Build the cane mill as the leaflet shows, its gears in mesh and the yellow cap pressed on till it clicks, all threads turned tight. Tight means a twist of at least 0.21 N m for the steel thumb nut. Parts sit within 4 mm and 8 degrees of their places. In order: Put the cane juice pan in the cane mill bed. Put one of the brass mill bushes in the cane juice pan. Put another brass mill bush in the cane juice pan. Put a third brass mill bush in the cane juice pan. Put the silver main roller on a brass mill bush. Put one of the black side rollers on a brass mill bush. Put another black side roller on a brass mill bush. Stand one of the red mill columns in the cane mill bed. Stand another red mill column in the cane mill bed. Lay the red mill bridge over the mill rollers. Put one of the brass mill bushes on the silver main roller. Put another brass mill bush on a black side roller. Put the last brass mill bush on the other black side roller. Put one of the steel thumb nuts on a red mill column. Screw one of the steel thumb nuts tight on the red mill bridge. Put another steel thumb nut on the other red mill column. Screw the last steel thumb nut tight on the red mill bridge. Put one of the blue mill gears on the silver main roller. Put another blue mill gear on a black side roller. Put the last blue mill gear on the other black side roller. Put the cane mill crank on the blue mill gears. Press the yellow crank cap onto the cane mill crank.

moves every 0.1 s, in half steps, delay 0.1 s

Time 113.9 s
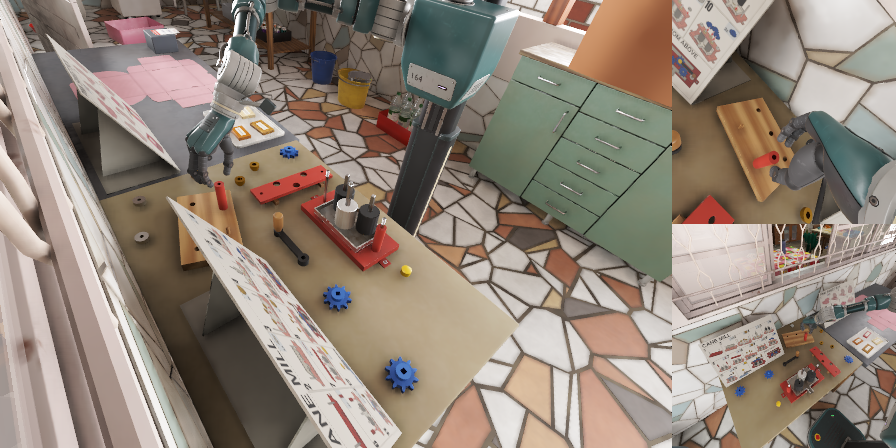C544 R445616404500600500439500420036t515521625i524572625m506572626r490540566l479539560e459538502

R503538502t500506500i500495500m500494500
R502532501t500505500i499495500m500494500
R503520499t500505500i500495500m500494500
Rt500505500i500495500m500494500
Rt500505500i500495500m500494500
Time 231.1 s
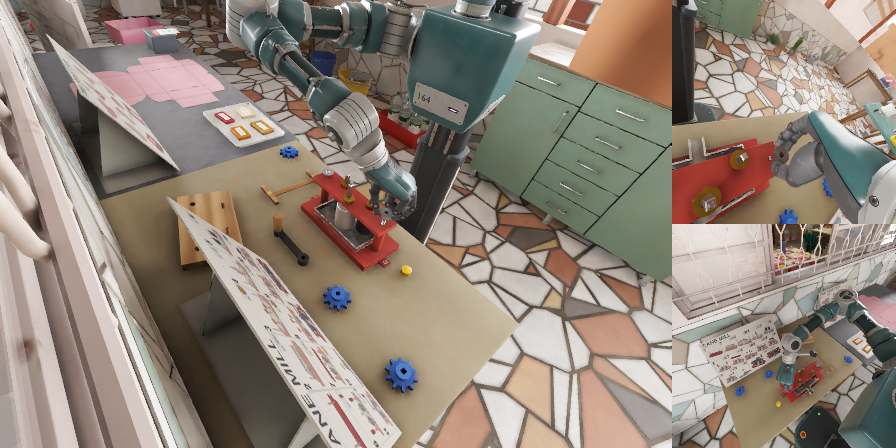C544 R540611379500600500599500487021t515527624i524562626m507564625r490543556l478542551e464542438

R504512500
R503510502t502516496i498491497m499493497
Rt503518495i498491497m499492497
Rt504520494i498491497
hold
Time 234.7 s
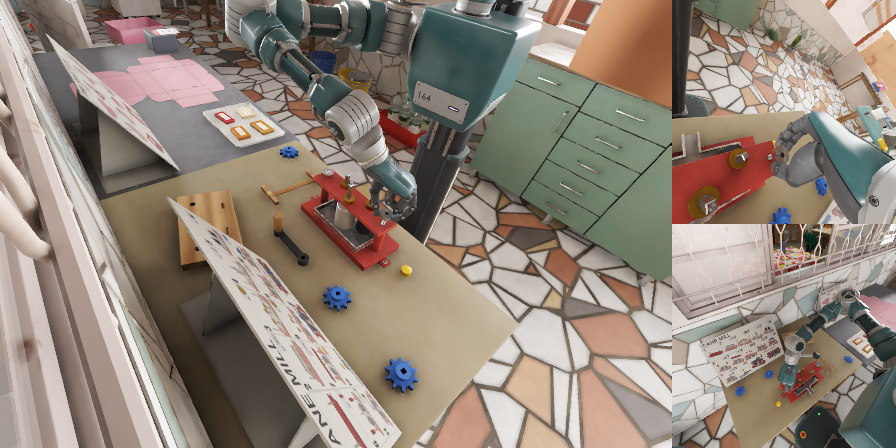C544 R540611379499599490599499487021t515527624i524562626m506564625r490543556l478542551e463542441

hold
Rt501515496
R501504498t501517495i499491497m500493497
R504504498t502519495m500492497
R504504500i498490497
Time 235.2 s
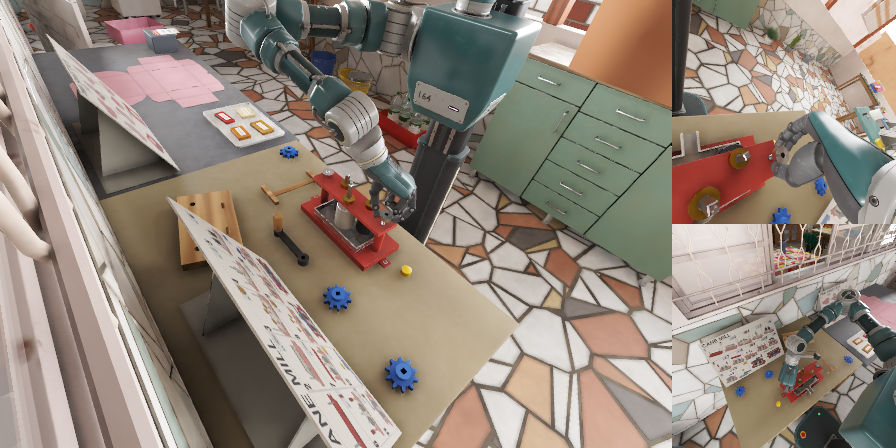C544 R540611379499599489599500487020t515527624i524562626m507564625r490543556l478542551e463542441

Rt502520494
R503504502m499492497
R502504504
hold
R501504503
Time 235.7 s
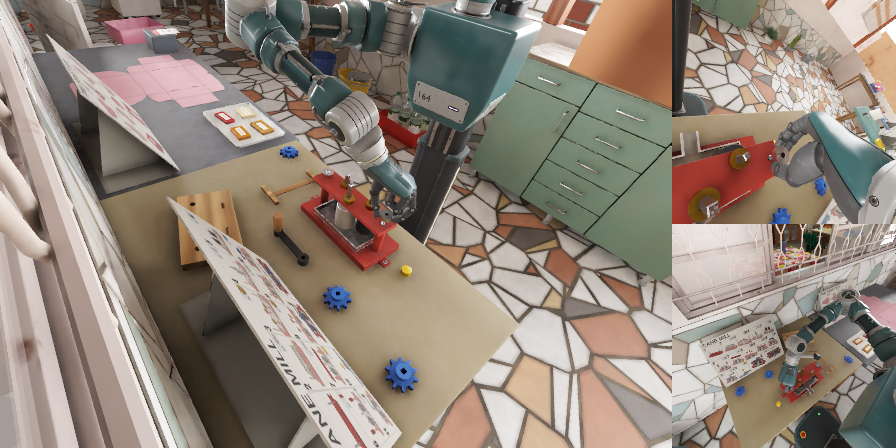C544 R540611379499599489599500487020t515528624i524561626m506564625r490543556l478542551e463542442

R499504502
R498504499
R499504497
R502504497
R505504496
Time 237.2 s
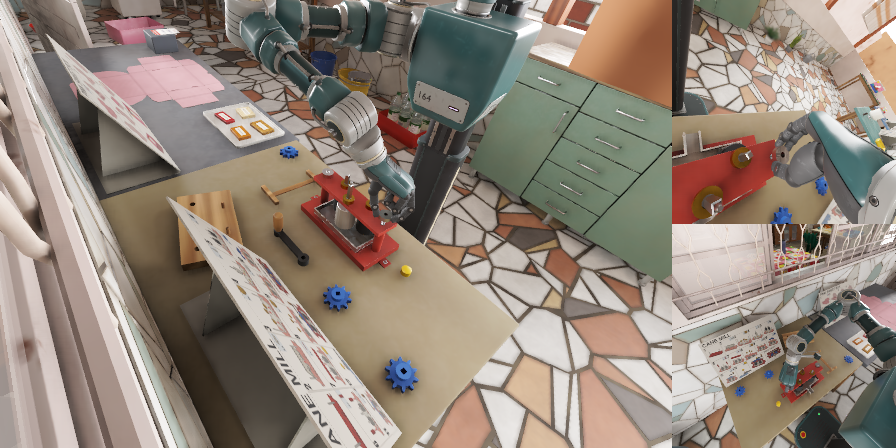C544 R539612379499599489599499488020t516528624i524562626m506564625r490543556l478542551e463543442

R506500499t501518494i498489496m500491496e502494497
R506504499e503496495
R504506498t501519494
R504506498m500492497
hold
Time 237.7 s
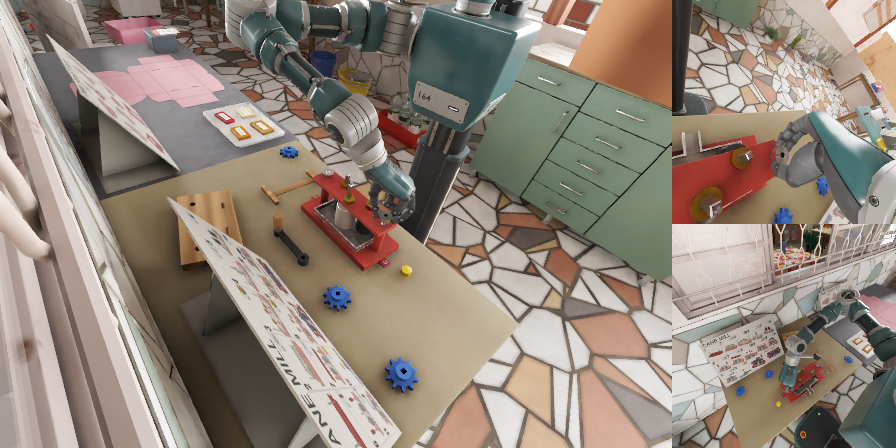C544 R540613379499599490599500488020t516527624i524562626m506564625r490543556l478542551e463542441

hold
hold
R503502499
R503506499
R504510498
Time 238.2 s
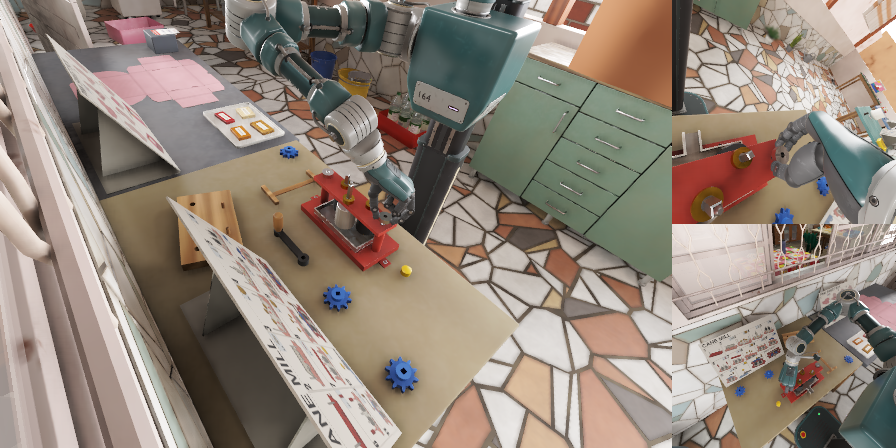C544 R540614379499599489599500487020t516527624i524562626m506564625r490543556l478542551e463543441

R504510498500504500500
R504506498500524500500
R502504497500546500500
R502504497499558502500
R502504497499560502500e500462507
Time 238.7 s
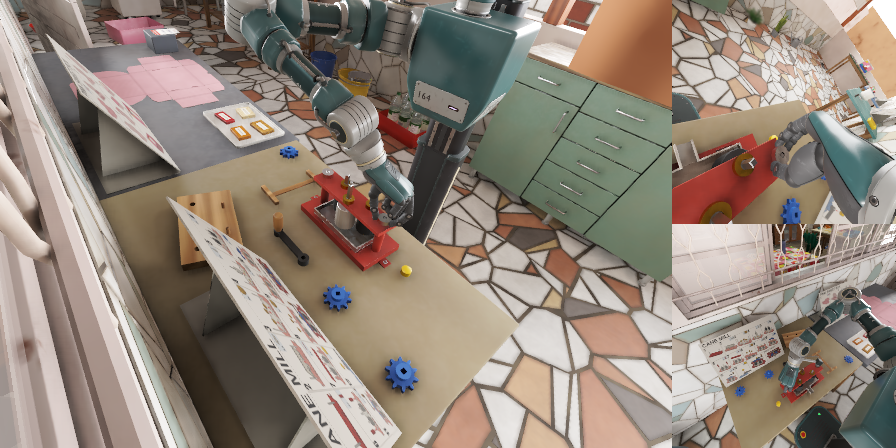C544 R540615379496599490592500462020t516527624i524562625m507563624r490543556l478542551e463537442

R504504498500560500500
R504504498500560500500t499519494
R502504497500568500500
R502504497500580500500
R500502496499590502500t502520494i499491497
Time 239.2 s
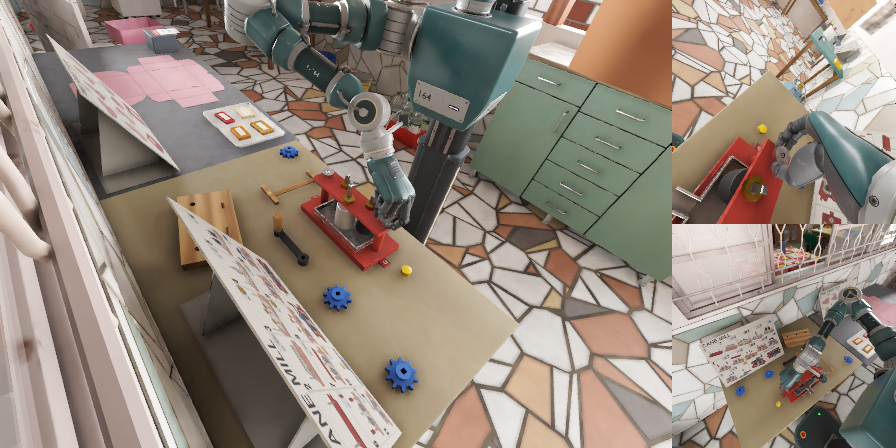C544 R540615379491599495556500417020t514527624i524561625m507564624r490543556l478542551e462544443

R502504494499604502500e526566441
R500504493499618502500
R499502494499624502500
R498502496501626503500e577554395
R499504497501626503500e584502392
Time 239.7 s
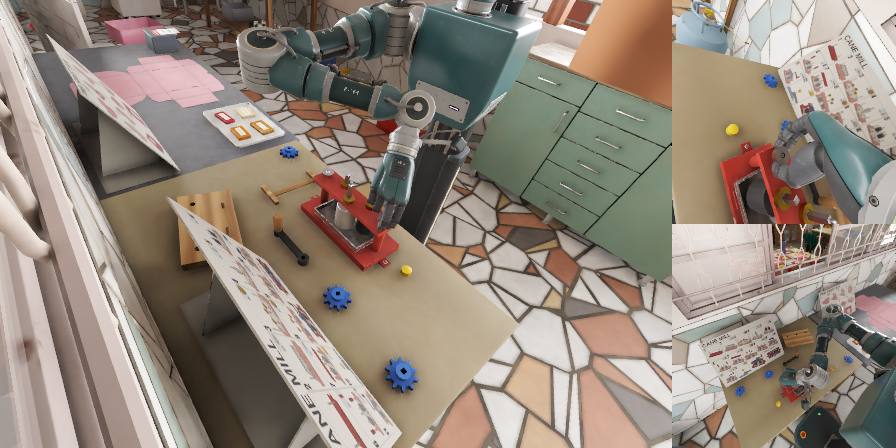C544 R540615378491599505459501409020t514527624i525560625m507564624r490543556l478542551e475560422

R498502499501622503500e586454401
R500502500501600506500e568436425
R499502502502574504500t505520495i498492498e547446454
R499502502501542503500e528464475
R501502503
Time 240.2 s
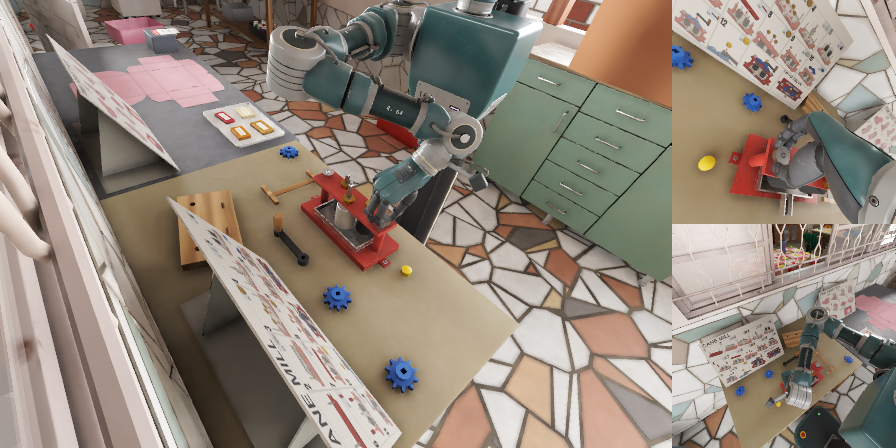C544 R540615378495599511407500463020t514527624i525560625m507564624r490543556l478542551e489548406

hold
hold
R502504501500506500500t503515496i498493498m499493498e501496498
R502504501500510500500t501505499i499498499m500498499e503492495
Rt500499500i500501500m500501500
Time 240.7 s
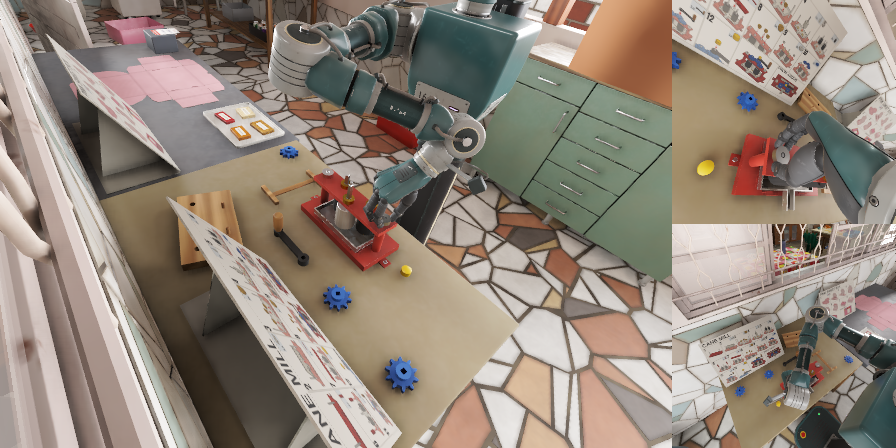C544 R540614378496599510406499467021t515527624i524561626m506564625r490543556l478542551e490547405

Rt500499500i500501500
R502502501500494500500t500498500i500502500m500502500e503488499
R502500501500484500500t500498500i500502500m500502500e499468502
R503498502500466500500t500495500i500507500m500506500r500499502l500499501e500440504
R502500504500446500500t500494500i500509500r500497503e491438513
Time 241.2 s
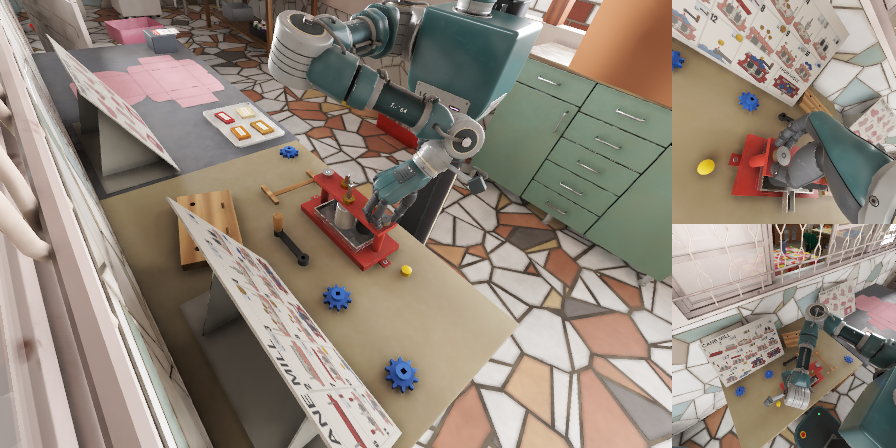C544 R540615378495599510410500457028t514523624i524565626m506568625r490542556l478541551e490541405

R500496504493418493500t501497500r500498506l500499504e450458548
R500494504488394485500t501500500r500499504l501499504
R498492506491384485500i499501500r500500503l501499506
R501494506497382491500t500501500r500501504e416464615
R503496502499380494500r500500504l500499504e439456608
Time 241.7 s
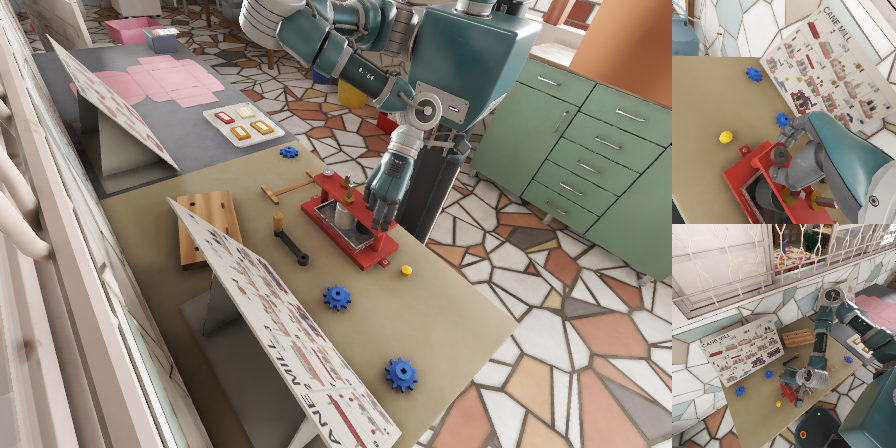C544 R539614379499600502478501403036t515521624i524572626m506572625r490540563l479539557e473531425

R504498500500382496500r500500502l500500502e465442587
R504498498499394497500r500500502e500416548
R504498498499404497500e544390502
R502498497499416497500
R500496496499434497500
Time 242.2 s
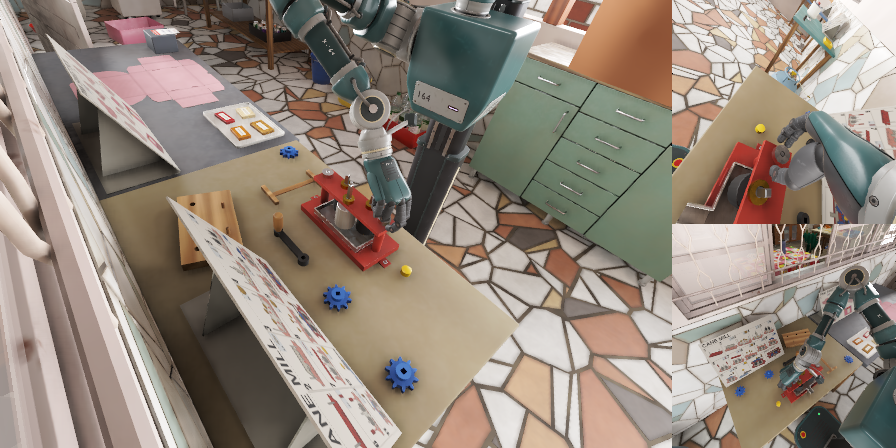C544 R540614379499600501565501424036t515521624i523572626m506572625r490540566l478539559e478508432

R500496496499448497500e588426457
R501498498499454497500e561462465
R502500501500454500500e531488475
R502500501500444500500e518504476
R504500500502416501500e505526470
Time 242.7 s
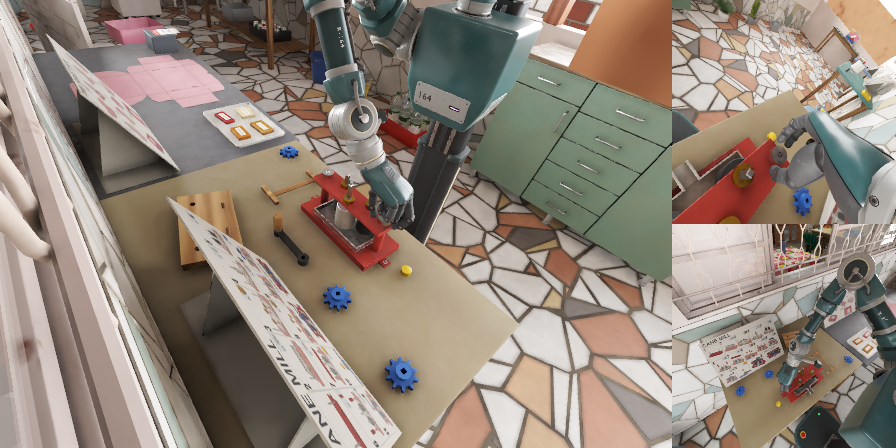C544 R540614378500600500592500461036t515521624i523572626m506572625r490540566l478539559e492498424

R504500500502394501500e488552466
R502500501502384501500e473576464
R502500501501382498500e469596463
R501500498500380500500e474610459
R501500498500382500500e485620457
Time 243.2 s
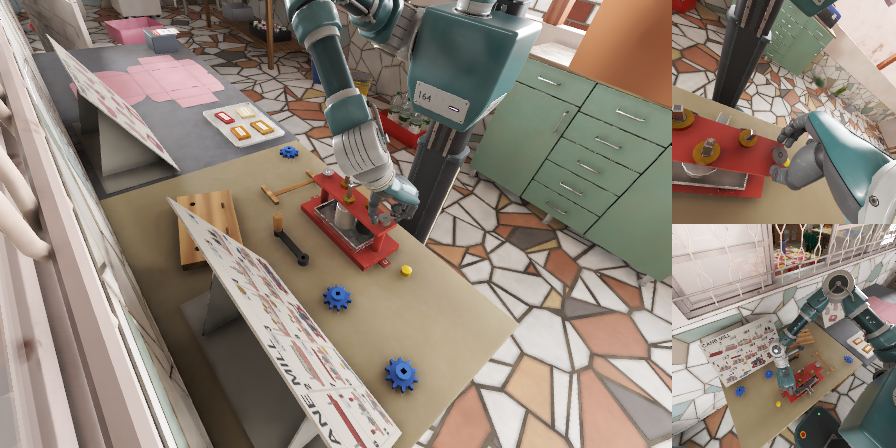C544 R540614379500600501581499558036t515521624i523572626m506572625r490540566l478539559e486517415

R504500498500382500500e509600453
R506500499500382500500e538560448
R507498500500380500500e540560452
R507498500501380498500e525588466
R504500500501380498500e512612477
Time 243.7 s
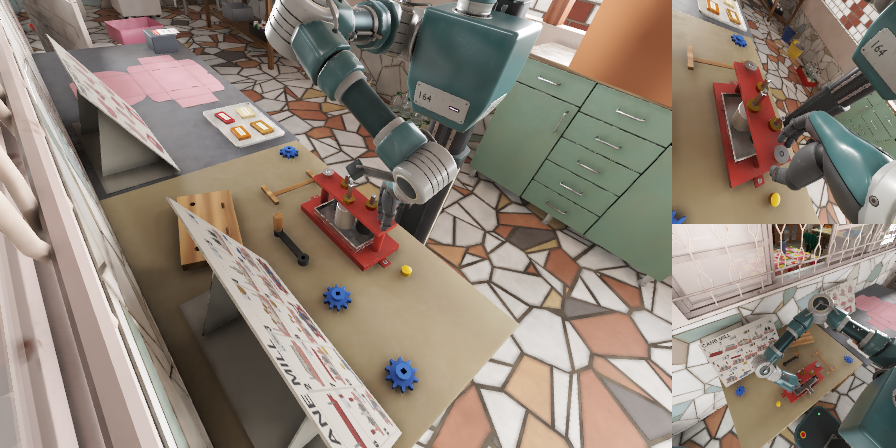C544 R539614378500600501489499599036t515521624i523572626m506572625r490540566l478539559e491538405

R504500500500392500500
R507498500500418500500
R506498502502446501500
R506500502500474500500
hold
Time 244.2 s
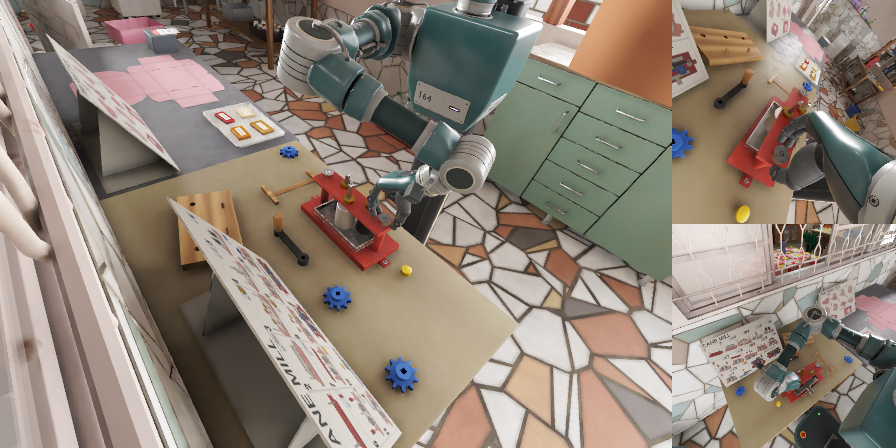C544 R540614378500600501432499573036t515521624i523572626m506572625r490540566l479539559e494545402

hold
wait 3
R502500504
hold
hold
hold
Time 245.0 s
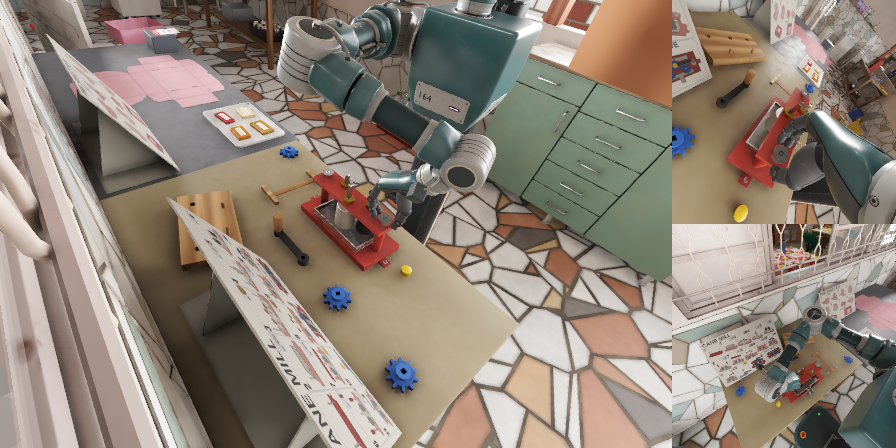C544 R540614378500600500432500573036t515521624i523572626m506572625r490540566l478539559e494545402

R501500503500486500500t500505500i500495500m500496501
R500502504500472500500i500494500e494522501
R501502503500476500500t500505500i500494500m500495500
Rt500505500i500494500m500494500
Ri500494500m500494500
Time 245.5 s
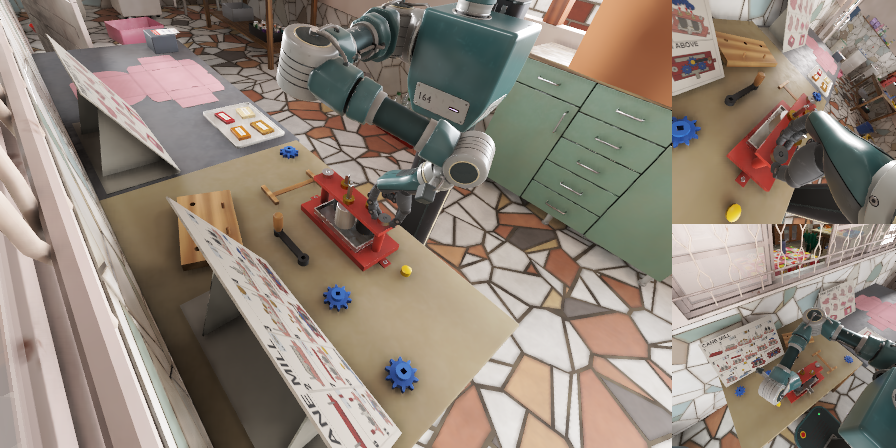C544 R540614379500600500422500563025t515526625i524566626m506566626r490540566l478539559e494547402

R502500501501504503500t500499500i500499500m500497500
R502500501499524502500t501507498i499495498m500497498r500500499
R503500499500550500500t501515496i499493497m500495497r500500497l500500497
R503500499500582500500t502521494i499490497m499492496l501500497
R502500501500606500500r500500497
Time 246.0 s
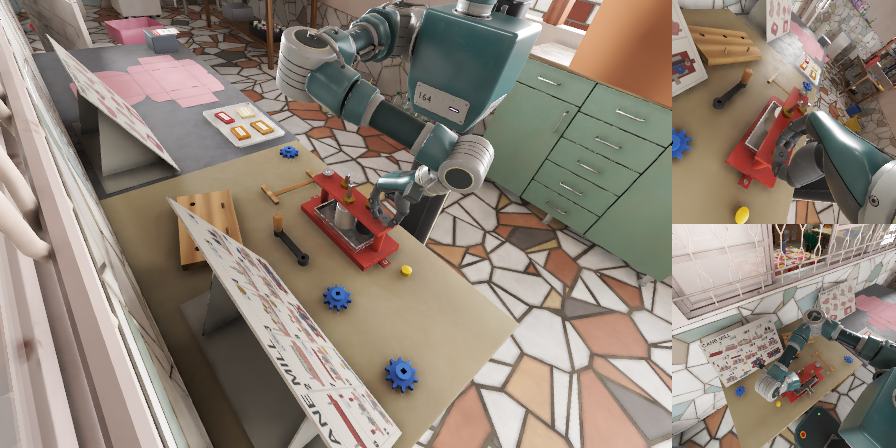C544 R540614379500600501448499585021t513528624i524564625m506564625r490540564l479539557e493550403

R502500501500620500500t504519495i498490497m499491497r500500497l501501498
R501500503498622499500i498489497m500492497l501500498
R502500501497622501500r500500497l500500498e446464546
R502500501499622502500r500500497l500500498
R502500501499622502500
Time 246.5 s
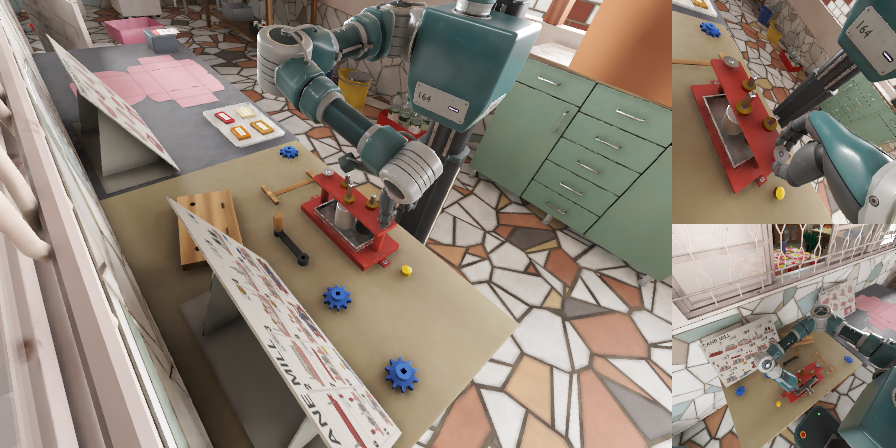C544 R540614378499600501551500586021t514529624i524564626m506564625r490540560l479540554e480548414

R502500501498622499500t504518494r500501497l500501498
R499500502498622499500
R500500500497620501500
R502500501497614501500t505518494r499501499l500501499
R502500501497608501500e472444565
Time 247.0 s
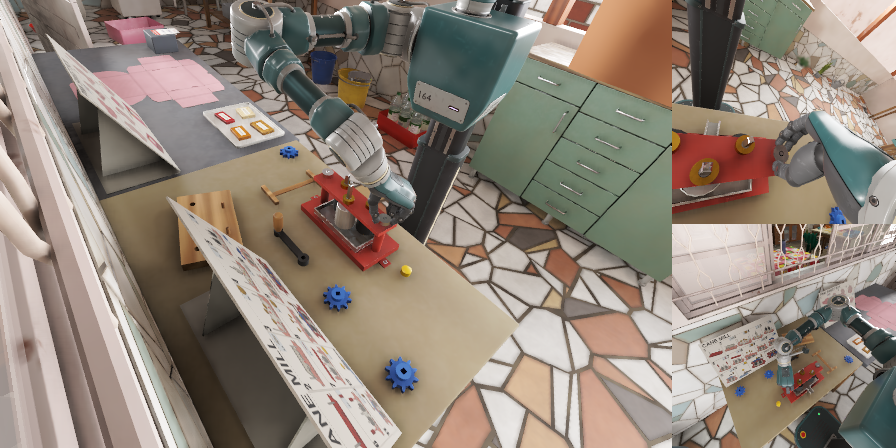C544 R539614378499600501600501497021t514529624i524565626m506564625r490541557l479541552e466545435

R502500501498584499500e489426538
R503500502497552501500t504517495i498488496r500502499e503428514
R502500501499532502500e509438501
R503500502499526502500e517436492
R503500502499526502500e526426486
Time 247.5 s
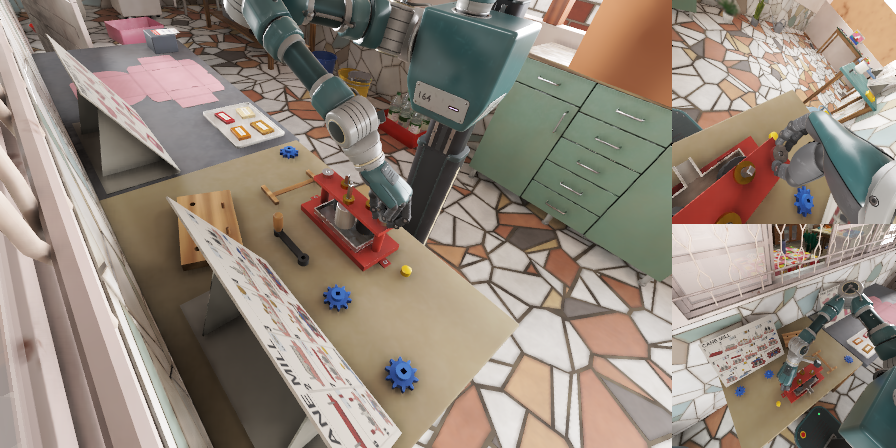C544 R539614378500600501586500449021t515528624i525564626m506564625r490543556l478542551e466528439

R506500502499524502500e545408472
R506500502500524500500e580380454
R505500503500524500500
R503500502502526501500e610394448
R502500501499526502500e574442467
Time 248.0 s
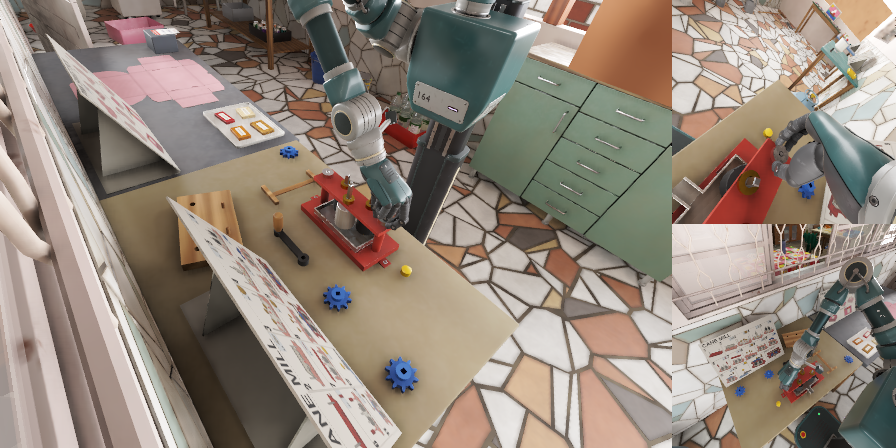C544 R540614378501600501573500432021t514528624i524564625m506563625r490543556l478542551e488499428

R502500501499524502500e532478487
R502500501499522502500e512494496
R502500501500522500500t505519495m500494498e508496495
R502500501500522500500e510494495
R503500502502522501500e514494493
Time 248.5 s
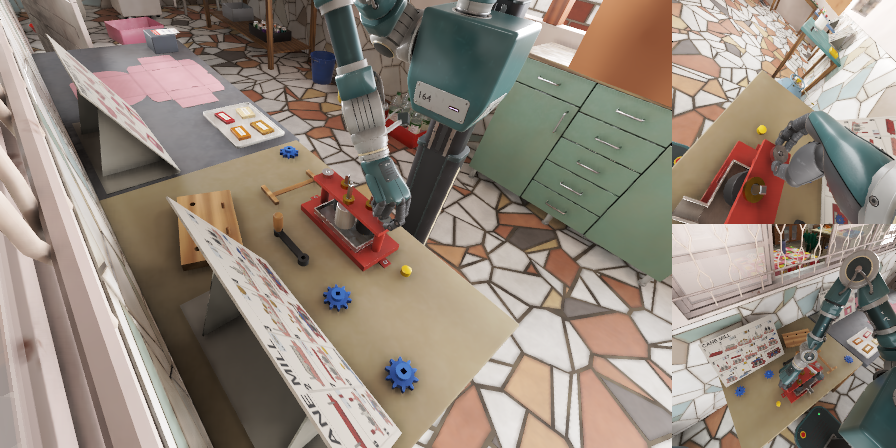C544 R539614378500600500557500418021t516528624i525565625m506563625r490543556l478542551e493495425

R503500502502522501500
R503500502500522500500
R503500502500522500500
R504502500500522500500
R504502500500522500500
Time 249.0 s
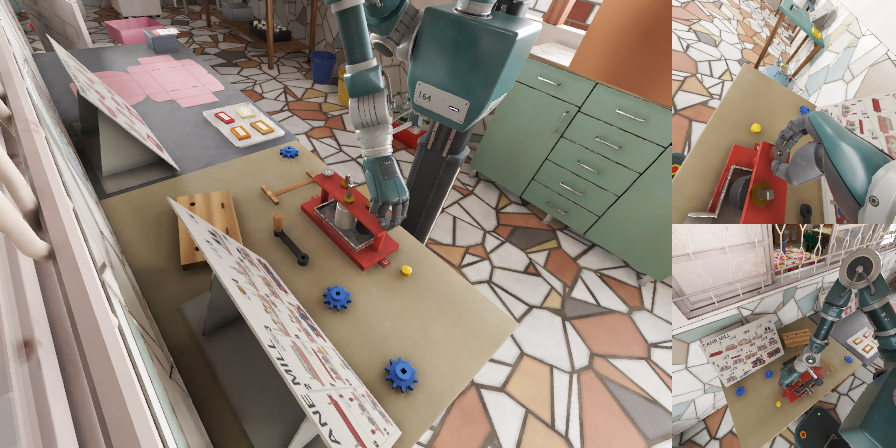C544 R539614378500600501539500408021t516528624i525565625m506564625r490543556l478542551e498493423

R504500500499536502500e533492483
R504500500499564502500e536498473
R504500498500588500500t503518494e521514468
R504502498500600500500e492544464
R504502498500606500500e465578458
